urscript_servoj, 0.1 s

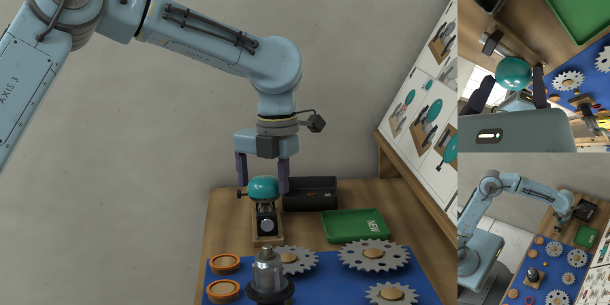R joints -67 45 -45 87 13 74 119, 493 362 83, -1 0 -100, 81 -58 -1, 69. Torso joints 437. Camera 440 -597 440, -3 96 -29, 100 0 -8
servoj([-1.1622, 0.7789, -0.7857, 1.5222, 0.2350, 1.2952, 2.0725])
rq_move(10)
set_torso([0.437])

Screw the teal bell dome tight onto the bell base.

servoj([-1.0764, 0.7585, -0.6246, 1.4612, 0.1279, 1.2707, 1.6779])
